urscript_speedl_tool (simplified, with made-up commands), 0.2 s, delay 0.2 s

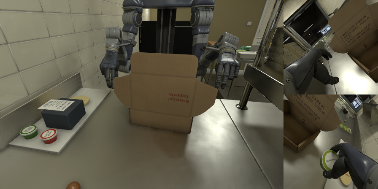R -137 276 664, 0 100 1, -12 1 -99, 73, tips 15 6 124, 23 98 126, 6 90 125, -10 43 56, -22 42 51. L 304 237 529, -16 91 -39, 35 42 84, 72, tips 15 -4 125, 24 -90 125, 6 -90 125, -10 -40 66, -21 -39 60. Base. Camera 404, 0 46 89, 100 0 0

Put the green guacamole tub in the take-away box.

right: speedl(in_tool([0.200, 0.135, 0.001, 0.02, 0.00, -0.64]), a=5)
right: rq_move(101)
right: set_thumb([0.000, 0.000, 0.000])
right: set_index([0.000, 0.000, 0.000])
right: set_middle([0.000, 0.000, 0.000])
right: set_ring([0.000, 0.000, 0.000])
right: set_little([0.000, 0.000, 0.000])
left: speedl(in_tool([-0.002, 0.000, 0.000, 0.00, 0.00, 0.00]), a=5)
left: rq_move(66)
left: set_thumb([0.000, 0.000, 0.000])
left: set_index([0.000, 0.000, 0.000])
left: set_middle([0.000, 0.000, 0.000])
left: set_ring([0.000, 0.000, 0.000])
left: set_little([0.000, 0.000, 0.000])
set_base([0.000, 0.000, 0.00])
